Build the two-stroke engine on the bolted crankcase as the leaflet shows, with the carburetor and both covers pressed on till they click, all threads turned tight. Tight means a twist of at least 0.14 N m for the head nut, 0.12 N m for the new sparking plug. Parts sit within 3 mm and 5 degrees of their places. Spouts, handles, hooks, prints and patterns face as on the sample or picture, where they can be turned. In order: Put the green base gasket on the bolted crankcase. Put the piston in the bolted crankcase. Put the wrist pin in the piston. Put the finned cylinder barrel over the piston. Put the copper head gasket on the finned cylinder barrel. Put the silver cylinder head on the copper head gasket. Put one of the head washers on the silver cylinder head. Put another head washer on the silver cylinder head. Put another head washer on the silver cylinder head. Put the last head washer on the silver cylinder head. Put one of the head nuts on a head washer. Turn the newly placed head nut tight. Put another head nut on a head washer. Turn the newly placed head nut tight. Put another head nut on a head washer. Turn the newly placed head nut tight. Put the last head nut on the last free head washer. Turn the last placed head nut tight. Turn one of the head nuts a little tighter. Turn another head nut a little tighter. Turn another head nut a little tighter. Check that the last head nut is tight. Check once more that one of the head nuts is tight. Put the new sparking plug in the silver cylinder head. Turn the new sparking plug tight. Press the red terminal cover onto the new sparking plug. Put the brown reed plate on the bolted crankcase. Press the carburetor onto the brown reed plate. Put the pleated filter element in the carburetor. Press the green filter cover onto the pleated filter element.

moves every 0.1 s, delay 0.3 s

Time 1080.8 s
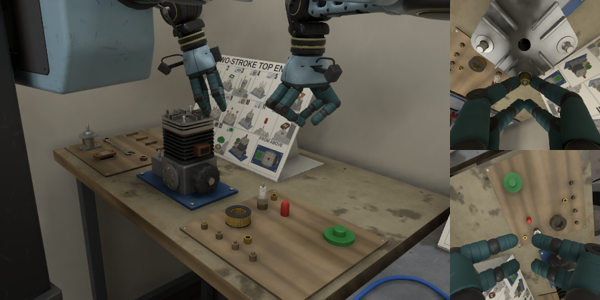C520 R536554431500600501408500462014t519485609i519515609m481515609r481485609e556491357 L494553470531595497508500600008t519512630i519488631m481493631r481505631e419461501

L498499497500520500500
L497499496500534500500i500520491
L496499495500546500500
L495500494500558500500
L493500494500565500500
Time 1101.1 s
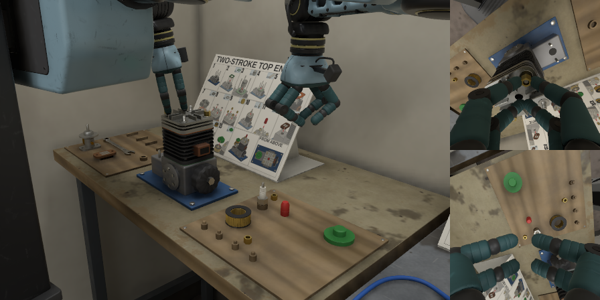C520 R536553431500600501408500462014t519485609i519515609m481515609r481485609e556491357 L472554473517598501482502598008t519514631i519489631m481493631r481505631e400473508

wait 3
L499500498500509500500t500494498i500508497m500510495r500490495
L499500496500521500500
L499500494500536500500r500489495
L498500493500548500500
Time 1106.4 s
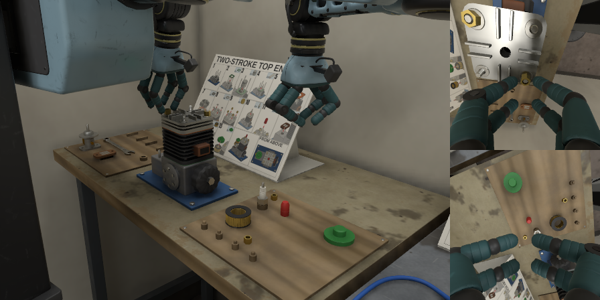C520 R536554431500600501408500462014t519485609i519515609m481515609r481485609e556491357 L464553475485598512441501419019t519518631i519483631m481483631r481518631e411474507

L502499491499429502500e489504503
L503499492498429502500e484503504
L504499494498429502500e481502504
L505499495497429502500e478503504
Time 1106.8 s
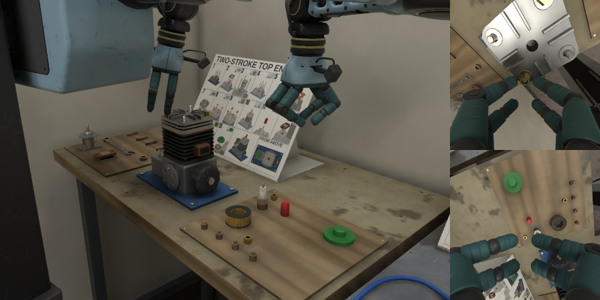C520 R536554431500600501408500462014t519485609i519515609m481515609r481485609e556491357 L463553471477597496521501402019t519518631i519483631m481483631r481518631e411476507

L506500496497429501500e476501503
L507500498497429500500
L507499500498429499500
L507498502498429499500
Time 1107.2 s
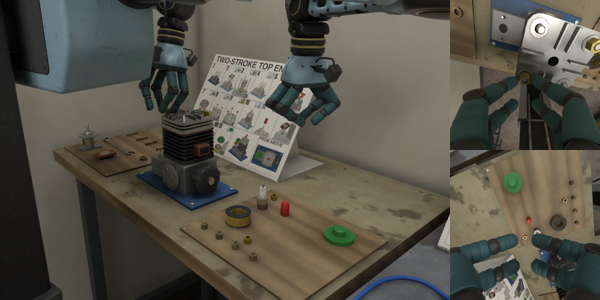C520 R536553431500600501408500462014t519485609i519515609m481515609r481485609e556491357 L465552468487597478587501451019t519518631i519483631m481483631r481518631e405476508

L506499503498429499500
L506499504498429499500e484492499
L505500505499431499500e491491499
L503501505499435499500e498493499
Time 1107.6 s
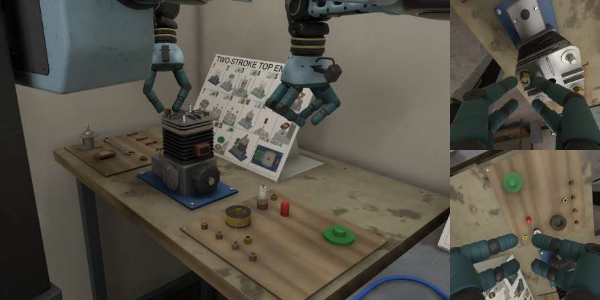C520 R536553431500600501408500462014t519485609i519515609m481515609r481485609e556491357 L469552468509596473595500533019t519518631i519483631m481483631r481518631e396476509

L502502504499445499500e503496500
L501502503499456499500e507499500
L500501502500470499500
L499501501500483499500
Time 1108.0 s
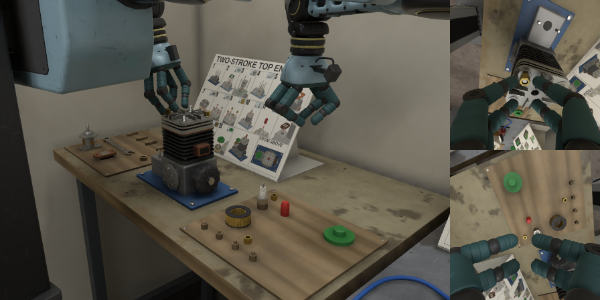C520 R536554431500600501408500462014t519485609i519515609m481515609r481485609e556491357 L471553471527596488541500591019t519518631i519483631m481483631r481518631e392473508

hold
hold
hold
hold
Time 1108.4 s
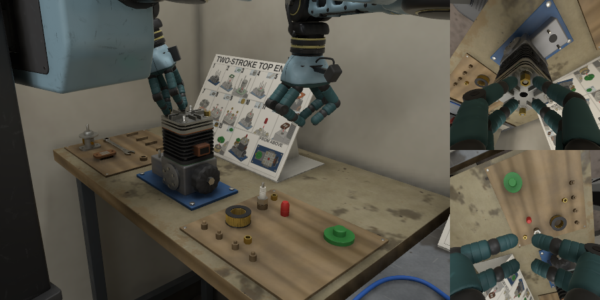C520 R536554431500600501408500462014t519485609i519515609m481515609r481485609e556491357 L472553472531595500501500600019t519518631i519483631m481483631r481518631e393473508

hold
hold
L498500500
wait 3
Lt500495500i500506500m500505500r500494500
hold
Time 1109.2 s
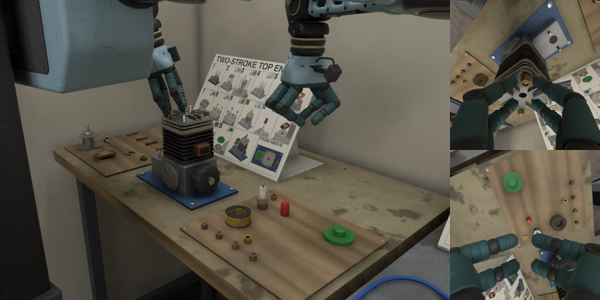C520 R536553431500600501408500462014t519485609i519515609m481515609r481485609e556491357 L471553472531595500499500600019t519518631i519483631m481483631r481518631e393473508

Lt500494500i500506500m500505500r500494500
Lt500499500i500506500m500505500r500494500
Li500501500m500505500r500494500
Lm500505500r500494500
Li500500499m500505500r500495500
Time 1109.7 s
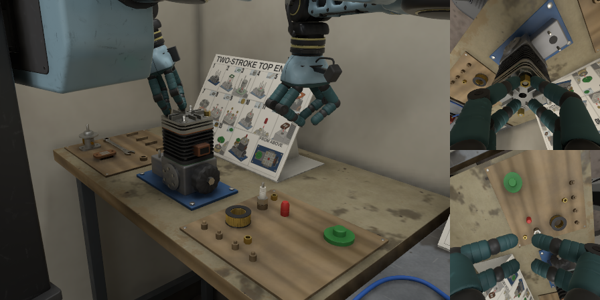C520 R536553431500600501408500462014t519485609i519515609m481515609r481485609e556491357 L471553472531595500499500600010t519513632i519487632m481487631r481512631e393473508

Lt500498499i500504498m500501499r500498499
Lt500493497i500512495m500508496r500492495
Lt500488495i500519492m500515492r500484491
L499500499500502500500t500485494i500523489m500519490r500480489
L499499499500510500500
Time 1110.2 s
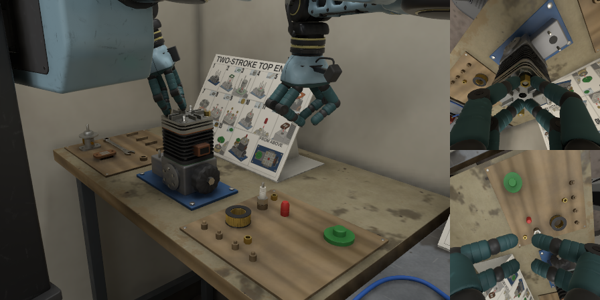C520 R536553431500600501408500462014t519485609i519515609m481515609r481485609e556491357 L471553472531595500499500600009t519513631i519488631m481493631r481506631e393473508

L499499497500520500500m500518490
L498499496500535500500r500482490
L497500495500548500500
L496500494500560500500e501500500
L494500494500567500500
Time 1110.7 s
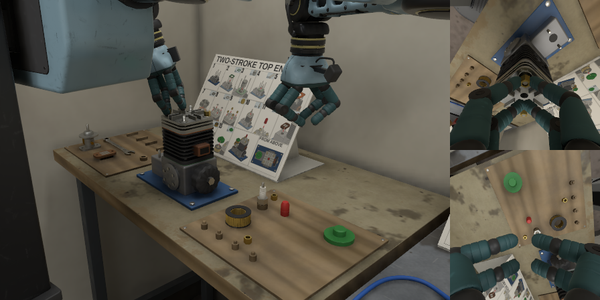C520 R536553431500600501408500462014t519485609i519515609m481515609r481485609e556491357 L471553472531595497509500600007t519512631i519489631m481494630r481504630e392473508

L493499494500572499500
L492499496500574499500
L491499497500574499500
L491499499500574500500
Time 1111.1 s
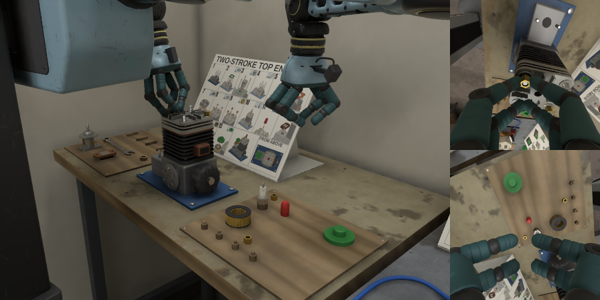C520 R536553431500600501408500462014t519485609i519515609m481515609r481485609e556491357 L470554469522595479567501575007t519512631i519489631m481494630r481504630e392474508

L491499501500574500500e531504498
L491499502500574500500e533501496
L492499504499574500500e531500495
L493499505500574500500e532500493
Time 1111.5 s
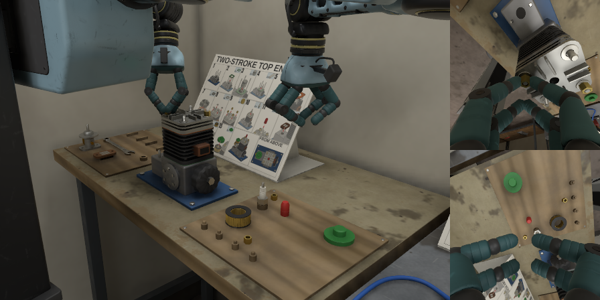C520 R536553431500600501408500462014t519485609i519515609m481515609r481485609e556491357 L467553468499595470600500497007t519512631i519489631m481494630r481504630e399477509

L495499506500574500500e528499493
L496499507500574500500e524497493
L498499507500573500500e520494493
L500499507500573500500e515492494
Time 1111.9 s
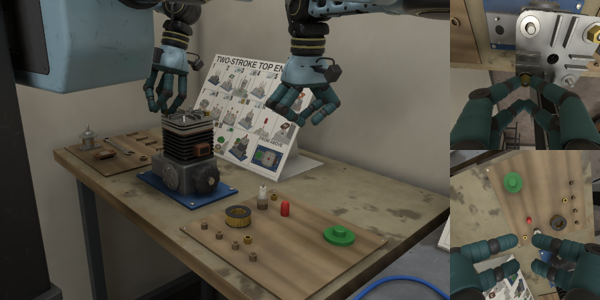C520 R536554431500600501408500462014t519485609i519515609m481515609r481485609e556491357 L464553470476595481562500421007t519512631i519489631m481494630r481504630e410478507

L502499507500573500500e510491495
L503499506500574500500e504491497
L504499505500574500500e498490499
L506499504500573500500e494490500
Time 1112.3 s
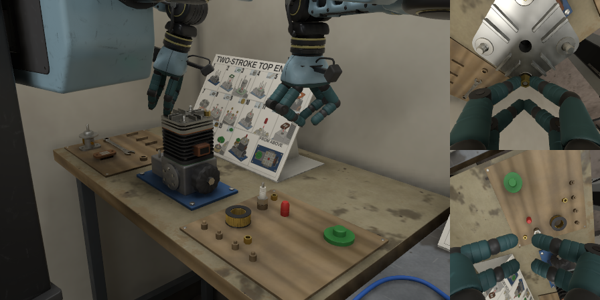C520 R536554431500600501408500462014t519485609i519515609m481515609r481485609e556491357 L464554473470595507480500402007t519512631i519489631m481494630r481504630e417476505

L506499502500573500500
L507499501500572500500
L506499499500569500500
L505499498500563500500
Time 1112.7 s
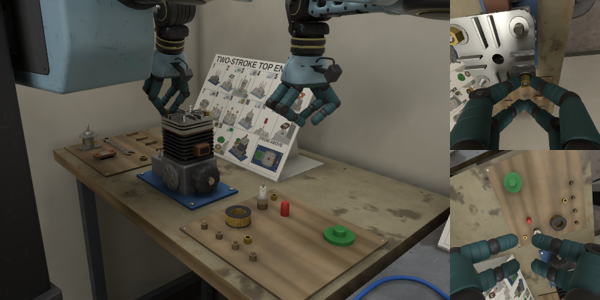C520 R536553431500600501408500462014t519485609i519515609m481515609r481485609e556491357 L466554476486595527412500453007t519512631i519489631m481494630r481504630e418473504

L504499497500551500500
L503499497500538500500
L501499498500523500500
hold
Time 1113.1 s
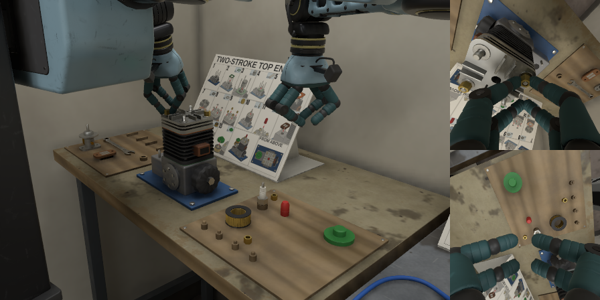C520 R536553431500600501408500462014t519485609i519515609m481515609r481485609e556491357 L469554476510595529405501533007t519512631i519489631m481494630r481504630e411470506

hold
L499499499
hold
hold
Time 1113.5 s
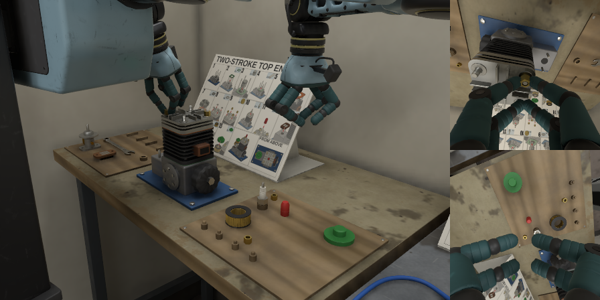C520 R536553431500600501408500462014t519485609i519515609m481515609r481485609e556491357 L470554475520595524422501563007t519512631i519489631m481494630r481504630e406470507

hold
L499498499t499490496i500517492m500514493r500486493
L499497499500499500500t500497499i500506498m500505498r500495498
L498497500500491500500t500501500i500499500m500499500r500501500
L497497501500480500500t500503500i500497500m500497500r500503500
L495497501500466500500t500505500i500495500m500495500r500505500
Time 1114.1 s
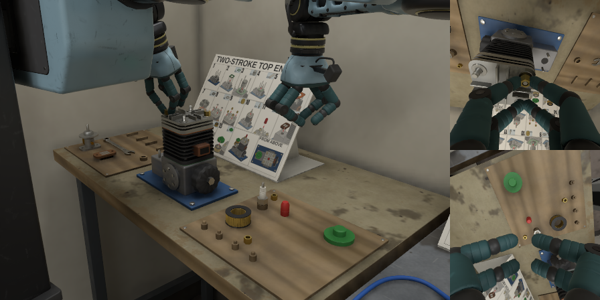C520 R536553431500600501408500462014t519485609i519515609m481515609r481485609e556491357 L470554475520595524422500563007t519512631i519489631m481494630r481504630e406469507

L494498501500454500500t500506500i500494499m500492500r500510500e523501494
L493499501500442500500t500503499i500496499r500510500
L492499501500435500500t500500499i500499499m500495500
L491499499500431500500t500499500m500497500
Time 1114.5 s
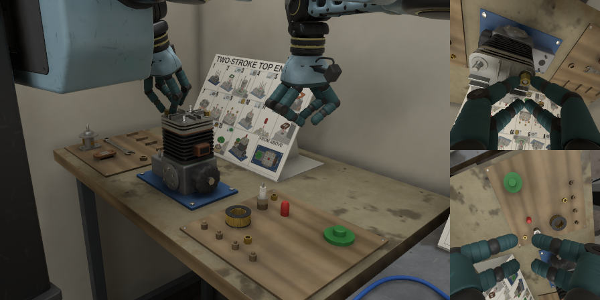C520 R536553431500600501408500462014t519485609i519515609m481515609r481485609e556491357 L469553475515595527412500547014t519516631i519485632m481490630r481507631e408470506

L491499497500430500500
L492499495501429500500
L492500494500429500500e504508500
L494500493500429500500e500507501
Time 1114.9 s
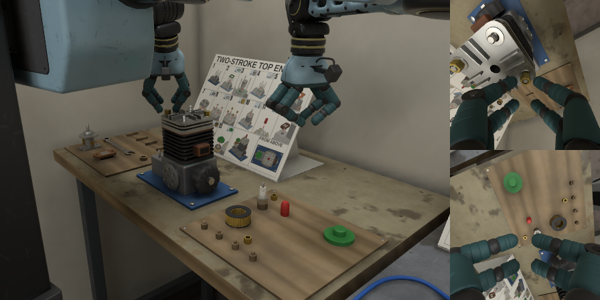C520 R536554431500600501408500462014t519485609i519515609m481515609r481485609e556491357 L467552476493595529403500476020t519518631i519482631m481484631r481517631e416471505

L495500493500429500500e494506503
L497499493500429500500
L498499492500429500500
L500499492500429500500
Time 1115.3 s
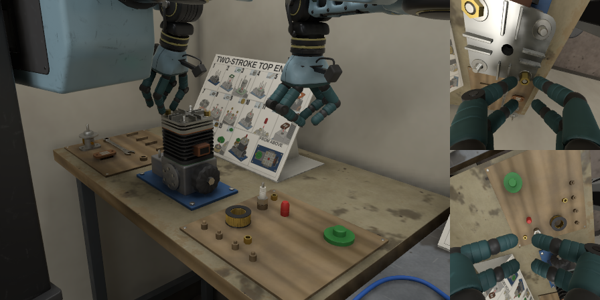C520 R536554431500600501408500462014t519485609i519515609m481515609r481485609e556491357 L464552474473595514453500411019t519518631i519482631m481483631r481517631e418475505

L502500493500429500500e478504506
L503500494500429500500e473500506
L505500495500429500500
L506499496500429500500
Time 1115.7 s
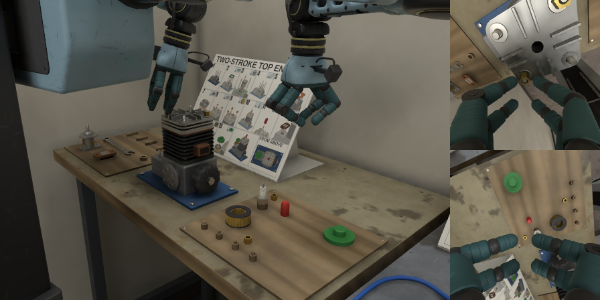C520 R536554431500600501408500462014t519485609i519515609m481515609r481485609e556491357 L464552470472595489535500406019t519518631i519482631m481483631r481517631e413477507

L506499497500429500500
L506499499499429500500
L506499500499429500500e474492500
L506499502500429500500e478488499
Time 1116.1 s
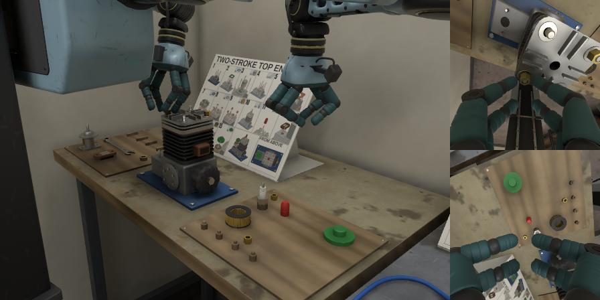C520 R536554431500600501408500462014t519485609i519515609m481515609r481485609e556491357 L466552468489595472593500464019t519518631i519482631m481483631r481517631e403477509

L506500503500430500500e486489498
L505501504500434499500e491490498
L504502504499440499500e496493499
L502502504499450499500e502495499
